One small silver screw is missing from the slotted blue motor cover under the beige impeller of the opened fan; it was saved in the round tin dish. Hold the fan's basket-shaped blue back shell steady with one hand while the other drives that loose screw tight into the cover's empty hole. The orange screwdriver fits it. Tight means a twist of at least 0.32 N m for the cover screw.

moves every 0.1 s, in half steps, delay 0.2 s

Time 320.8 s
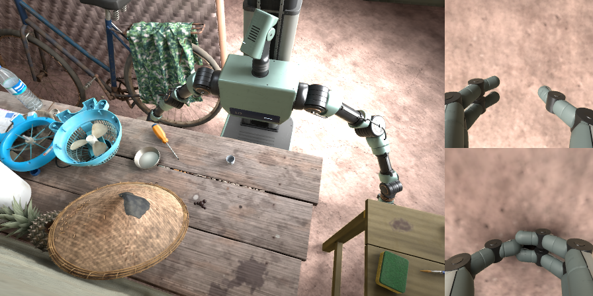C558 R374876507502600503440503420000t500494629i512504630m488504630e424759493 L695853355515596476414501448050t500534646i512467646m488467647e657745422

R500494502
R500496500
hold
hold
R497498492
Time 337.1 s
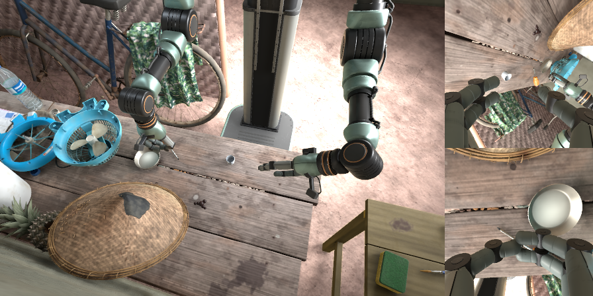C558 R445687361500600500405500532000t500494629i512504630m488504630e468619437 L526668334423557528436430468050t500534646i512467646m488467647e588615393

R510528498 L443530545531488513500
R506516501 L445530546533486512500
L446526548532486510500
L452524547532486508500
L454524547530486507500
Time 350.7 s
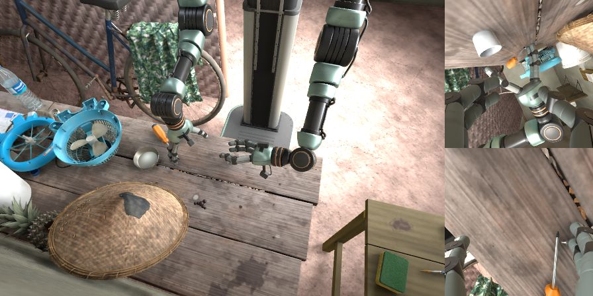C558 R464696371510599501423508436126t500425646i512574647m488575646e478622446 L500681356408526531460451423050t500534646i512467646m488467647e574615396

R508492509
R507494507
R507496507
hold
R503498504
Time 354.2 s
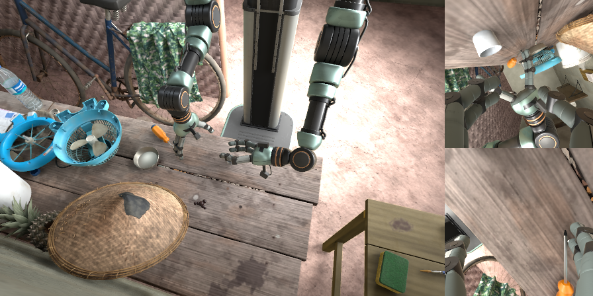C558 R469694375510599501423508436126t500425646i512574647m488575647e483622450 L500681356408526531460451423050t500534646i512467646m488467647e574615396

Rm500498501
R501498504
hold
R503498504
hold
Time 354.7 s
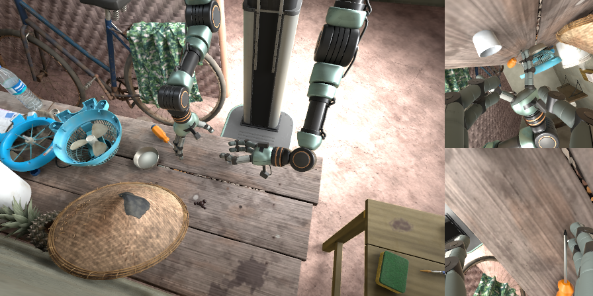C558 R469694375510600501423508436126t500425646i512574647m488574647e483622451 L500681356408526531460451423050t500534646i512467646m488467647e574615396

R503498504
hold
Rm500498500
hold
hold
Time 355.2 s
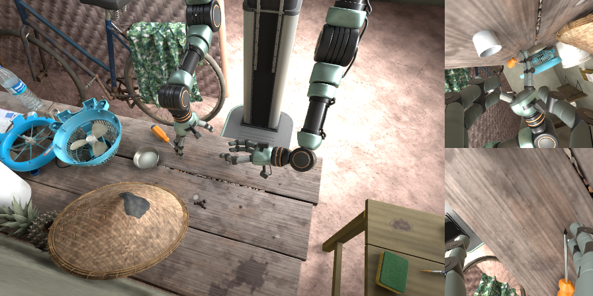C558 R469694375510600501423508436126t500425646i512574647m488574647e484622451 L500681356408526531460451423050t500534646i512467646m488467647e574615396

hold
hold
hold
hold
hold
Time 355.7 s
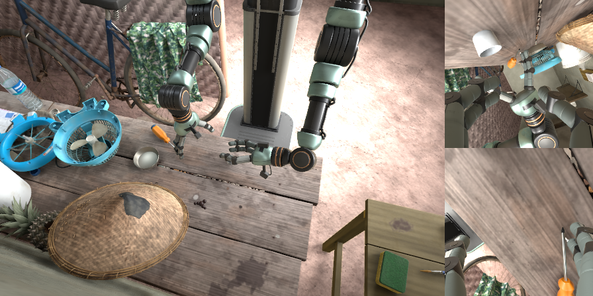C558 R469694375510599501423508436126t500425646i512574647m488573647e484622451 L500681356408526531460451423050t500534646i512467646m488467647e574615396

hold
R500498502
Rm500500501
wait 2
Rm500499500
Rm500499500
hold
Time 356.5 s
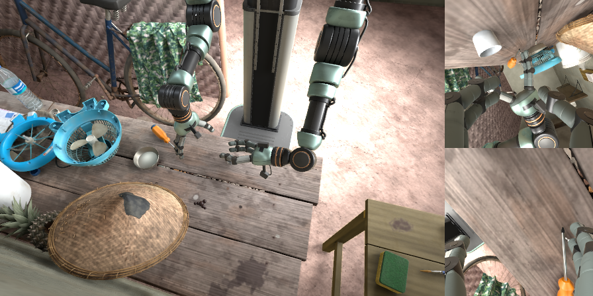C558 R469693375510599501423508436126t500425646i512574647m488574647e484622451 L500681356408526531460451423050t500534646i512467646m488467647e574615396

R502498502
hold
hold
hold
R502498502m500499500
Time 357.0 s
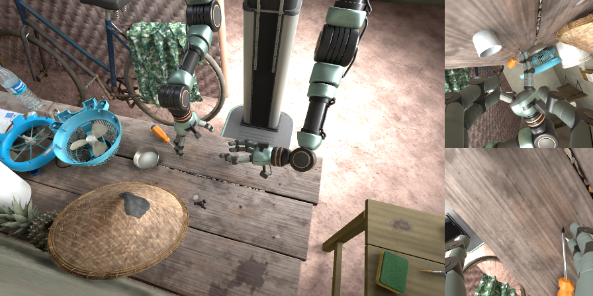C558 R470693375510599501423508436126t500425646i512574647m488574647e484622451 L500681356408526531460451423050t500534646i512467646m488467647e574615396

hold
hold
hold
hold
R500498502
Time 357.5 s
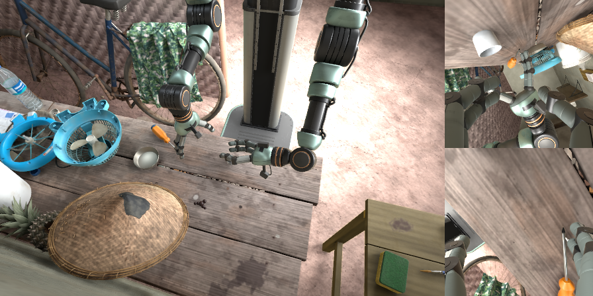C558 R470693376510599501423508436126t500425646i512574647m488573647e484622451 L500681356408526531460451423050t500534646i512467646m488467647e574615396

R500496502
Rm500501500
R500494502
R500492502
R498490500
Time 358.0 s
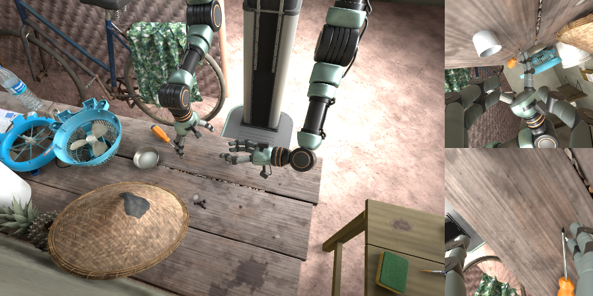C558 R470693376510599501423508436126t500425646i512574647m488574647e484622451 L500681356408526531460451423050t500534646i512467646m488467647e574615396

R498488500
R496488501
hold
hold
hold
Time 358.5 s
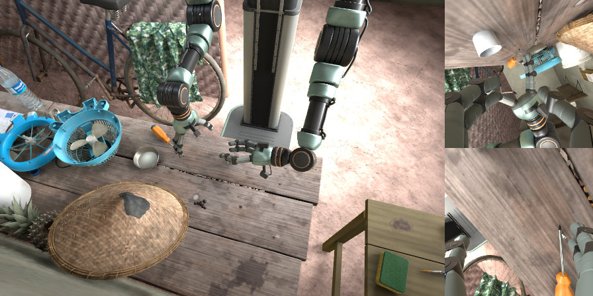C558 R469691375510599501423509436126t500425646i512574647m488574647e484622451 L500681356408526531460451423050t500534646i512467646m488467647e574615396

R492498510
R481498520
R473498529502500502500 L500498502
R469498532
R471502530
R472506527
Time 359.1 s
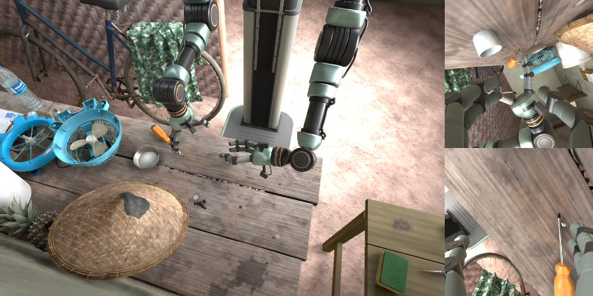C558 R464691380510600502423509436126t500425646i512574647m488574647e480623455 L500681356408526531460451423050t500534646i512467646m488467647e574615396

R483516517
R495522507
R503518504
R507508505
R507502507
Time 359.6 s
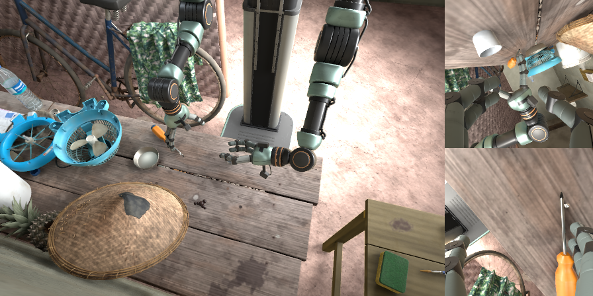C558 R460695384510600502423509436126t500425646i512574647m488574647e477623458 L500681356408526531460451423050t500534646i512467646m488467647e574615396

R508498509
R508498509
R510498508
R512498508
R514498510
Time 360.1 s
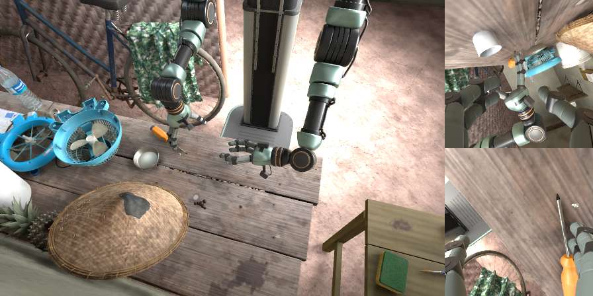C558 R462695386509600502423509436126t500425646i512574647m488574647e479623460 L500681356408526531460451423050t500534646i512467646m488467647e574615396

R512498512
R510496512
R507488507
R502480502
R500476500
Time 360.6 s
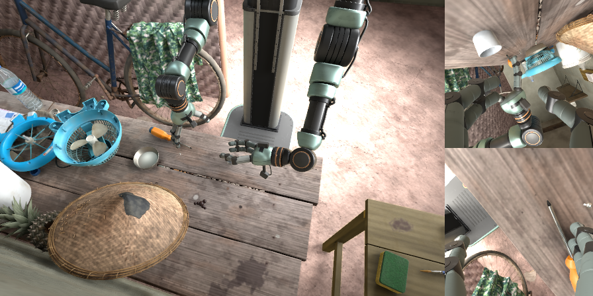C558 R465694388509600502423509436126t500425646i512574647m488574647e482623462 L500681356408526531460451423050t500534646i512467646m488467647e574615396

R500478500
R500486500
hold
hold
hold
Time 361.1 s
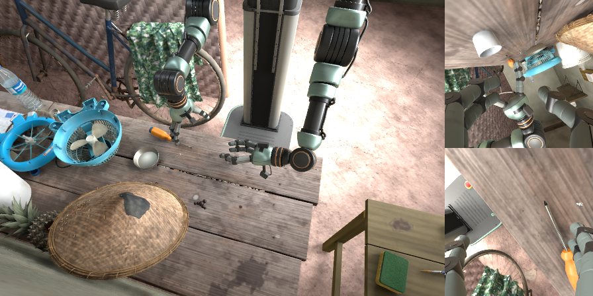C558 R465690388509600502423509436126t500425646i512574647m488574647e482623462 L500681356408526531460451423050t500534646i512467646m488467647e574615396

R500496500498496500500t500508500i500491500m500491500
R500494498498490502500t500512500i500488500m500488500
R499490496498484502500i500489500m500489500
R499486494499480504500t500509499i500490499m500490499
R499484492497476507500t500507500i500489500m500489500
R498482490497472507500t500506500i500489500m500489500
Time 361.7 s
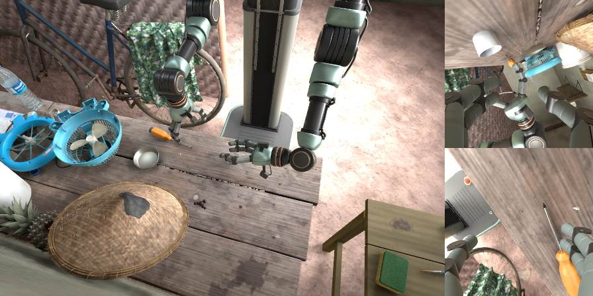C558 R465688387507600502430507429106t500438646i512561647m488561647e483623462 L500681356408526531460451423050t500534646i512467646m488467647e574615396

R498482488497468507500t500506500i500488500m500488500
R498482488497468507500t500506500i500489500m500489500
R496484489497468505500t500507500i500489500m500489500
R496488491497468505500t500508500i500488500m500488500
R496494491498468502500t500509500i500488500m500488500
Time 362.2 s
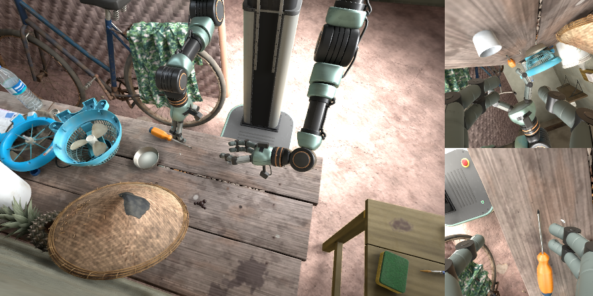C558 R463684383501600500455501411077t500448646i512542647m488543647e486623459 L500681356408526531460451423050t500534646i512467646m488467647e574615396

R497498492498468500500t500509500i500488500m500488500
R495498493498468500500t500509500i500488500m500488500
R495500493500468500500t500509500i500488500m500488500
R494500491500468500500t500511500i500487500m500487500
R494500491498468500500t500512500i500488500m500487500
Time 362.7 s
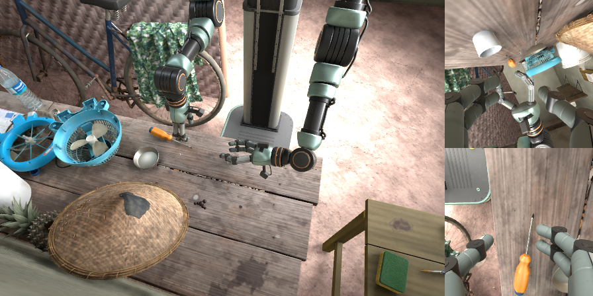C558 R462684380500600500483500401047t500462646i512525647m488525647e485623457 L500681356408526531460451423050t500534646i512467646m488467647e574615396

R495500493498468500500t500513500i500494500m500494500
R495500493500468500500t500513500i500495500m500495500
R495500493500468500500t500513500
R494500491498468500500t500503499i500496499m500496499
R494500491498468500500t500504500i500499500m500499500
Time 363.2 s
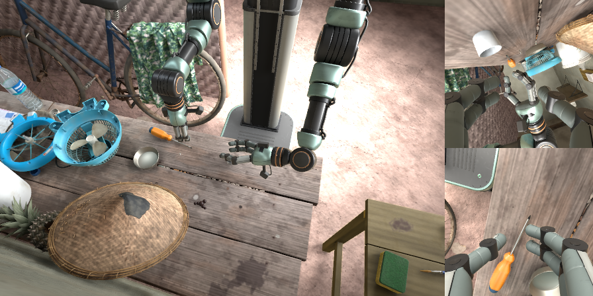C558 R461684378501600499510499401020t500479646i512516647m488516647e483623455 L500681356408526531460451423050t500534646i512467646m488467647e574615396

R495500493500468500500t500504500
R495500493500468500500t500504500
R494500491498468500500
R494500491498468500500
R497500492500468500500
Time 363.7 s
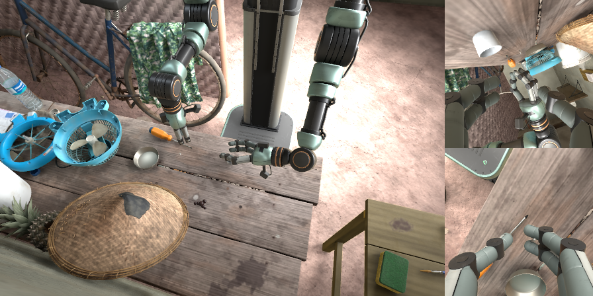C558 R459685375501600498541498409014t500484646i512515647m488515647e481623453 L500681356408526531460451423050t500534646i512467646m488467647e574615396

R497500492500468500500
R494500491498468500500
R494500491498466498500
R495500493500466498500
R495500493500468500500
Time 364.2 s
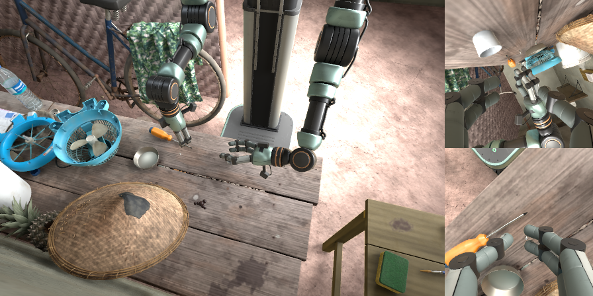C558 R458685373502600498564497423014t500484646i512515647m488515647e479623451 L500681356408526531460451423050t500534646i512467646m488467647e574615396

R495500493498468500500
R495500493498468500500
R495500493498468500500
R494500491500468500500
R494500491500468500500
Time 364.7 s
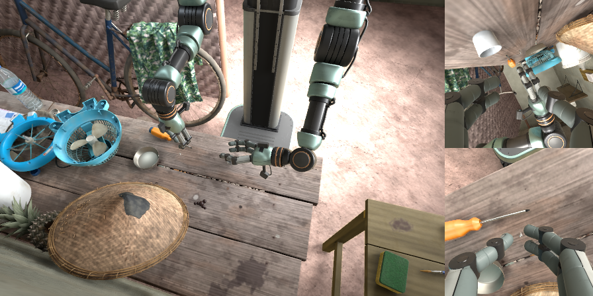C558 R456686370502600498584497445014t500484646i512515647m488515647e477622448 L500681356408526531460451423050t500534646i512467646m488467647e574615396

R497500492500470500500
R497502494498476500500
R497504496498482500500
R498508498500486500500
R500512498500490500500
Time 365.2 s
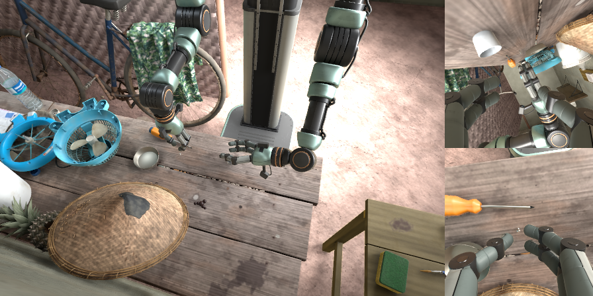C558 R455687368503600498595497468014t500484646i512515647m488515647e475622446 L500681356408526531460451423050t500534646i512467646m488467647e574615396

R500516500
R500516502
R500516502
R502516502
R502512500
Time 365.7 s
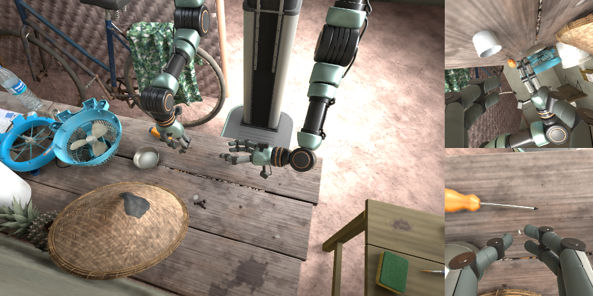C558 R455692368503600498596497471014t500484646i512515647m488515647e474622445 L500681356408526531460451423050t500534646i512467646m488467647e574615396

R500506500
hold
hold
hold
R503502504
R503506504500498500500
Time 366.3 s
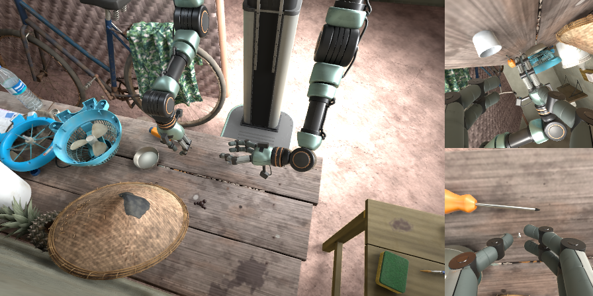C558 R455693368503600498596497471014t500484646i512515647m488515647e474622445 L500681356408526531460451423050t500534646i512467646m488467647e574615396

R503508504
R500506502
R500506502498500500500
R500506502
R500506502
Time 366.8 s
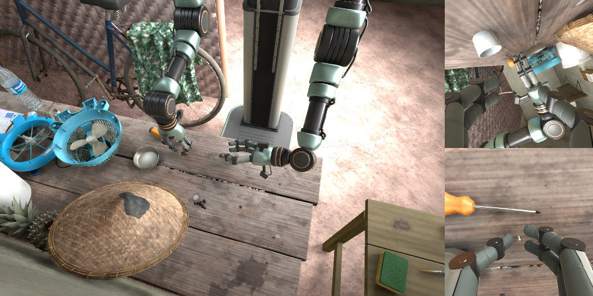C558 R455696368503600498596497472014t500484646i512515647m488515647e474622445 L500681356408526531460451423050t500534646i512467646m488467647e574615396

R500506500
R500506500
R500504502
hold
hold
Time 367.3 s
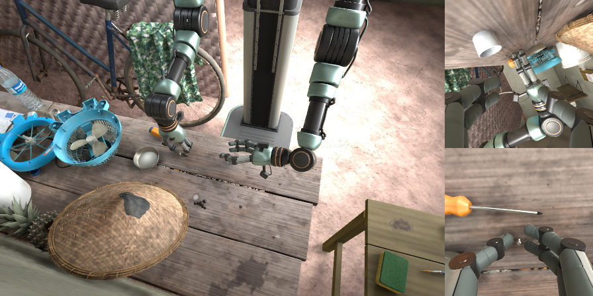C558 R455697368503600498596497472014t500484646i512515647m488515647e474622445 L500681356408526531460451423050t500534646i512467646m488467647e574615396

hold
R500496502
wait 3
Rt500506500i500494500m500494500
hold
Ri500494500m500494500
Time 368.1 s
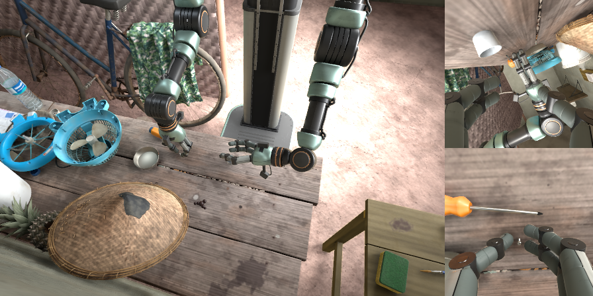C558 R455697368503600498596497472009t500486646i512512647m488513647e474622445 L500681356408526531460451423050t500534646i512467646m488467647e574615396

Rt500506500i500494500m500494500
Rt500506500i500494500m500494500
Rt500504499i500497499m500497499
Rt500504497i500497498m500496497
Rm500495497
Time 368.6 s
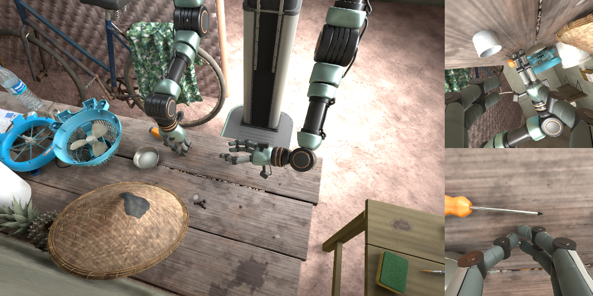C558 R455697368503600498596497472000t500492646i512505647m488508648e474622445 L500681356408526531460451423050t500534646i512467646m488467647e574615396

Rt500506498i500496499m500492497
Rt500505499
hold
Rt500504499m500497499
hold
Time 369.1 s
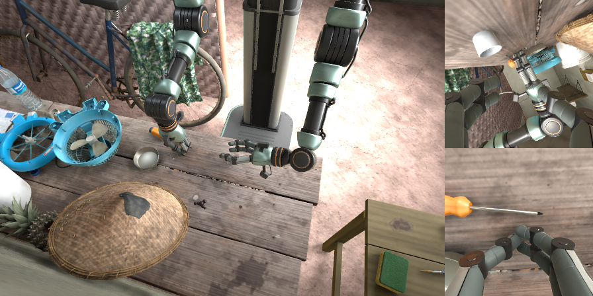C558 R455697368503600498596497472000t500494645i512503646m488503646e474622445 L500681356408526531460451423050t500534646i512467646m488467647e574615396

Rt500503499i500498499
Rm500498500
hold
hold
Rt500502499i500499499m500498499
hold
hold
Ri500498500
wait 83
R502496502
R502484502t500498500i500502500m500502500
R500468502t500487501i500514501m500514501
R496448503500506500500t500477500i500522500m500525500
R493440507500516500500t500474500i500524500m500525500
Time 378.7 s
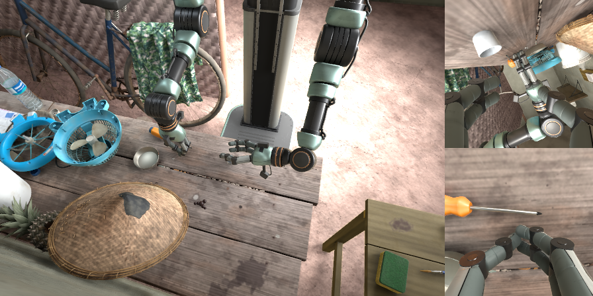C558 R455695368503600498596497472000t500493645i512505647m488505647e474622446 L500681356408526531460451423050t500534646i512467646m488467647e574615396

R485450517502534500500i500519499m500519499
R476472525502552500500
R469486528502562500500
R467494528502564500500m500502500
R467496528502564500500
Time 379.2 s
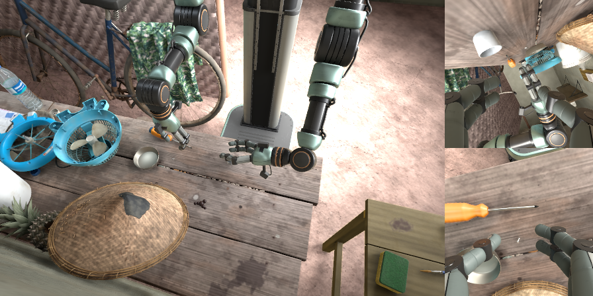C558 R451684372502600497584497446049t500466646i512531647m488532646e471623450 L500681356408526531460451423050t500534646i512467646m488467647e574615396

R469496528502564500500
R469496530502566502500
R469496530502564502500
R469494528500564500500
R469494528500566500500
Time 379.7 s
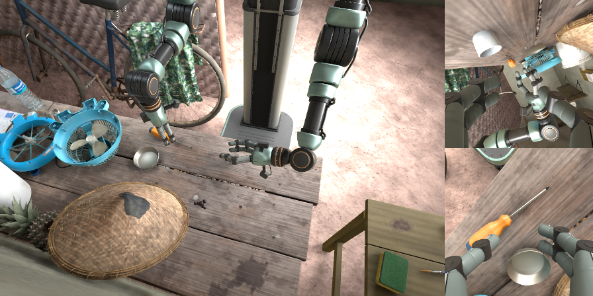C558 R443683379501600498539498408050t500466646i512533646m488533646e464623457 L500681356408526531460451423050t500534646i512467646m488467647e574615396

R470496528502564500500
R469496530502564500500
R470500528502560500500
R474506525502556500500
R483522517500540500500
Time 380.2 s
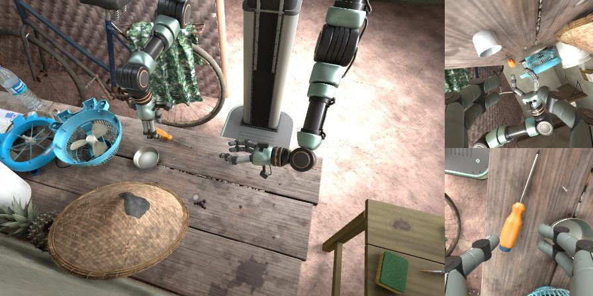C558 R433683387500600499477500403050t500466646i512533646m488533646e455621464 L500681356408526531460451423050t500534646i512467646m488467647e574615396

R490536512500524502500
R497544507500512502500
R502544502
R502538502
R502526502
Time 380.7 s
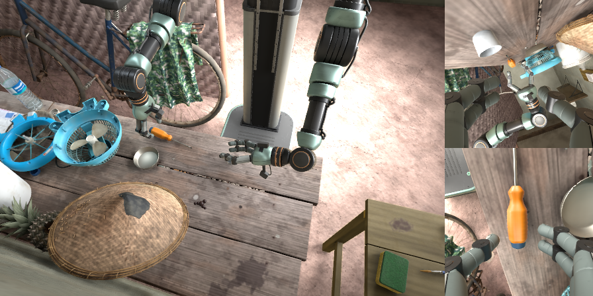C558 R431692390500600500456500410050t500466646i512533646m488533646e455621465 L500681356408526531460451423050t500534646i512467646m488467647e574615396

R500514502
hold
hold
hold
Rt500505500i500495500m500495500
